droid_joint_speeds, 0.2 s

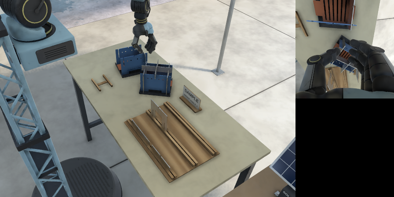R joints -13 57 3 108 -21 12 45, 662 152 1067, 8 -1 -100, 98 -19 8, 25, tips 0 -25 175, 30 23 178, 0 23 178, -30 23 178. Torso joints 898. Camera -106 -1020 1940, 41 61 -67, 83 -56 0

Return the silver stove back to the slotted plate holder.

[-0.26, 0.23, 0.11, -0.52, -0.06, 0.36, 0.41, 0.84, 0.000, 0.000, 0.000, 0.000, 0.000, 0.000, 0.000, 0.000, 0.000, 0.000, 0.000, 0.000, 0.003]
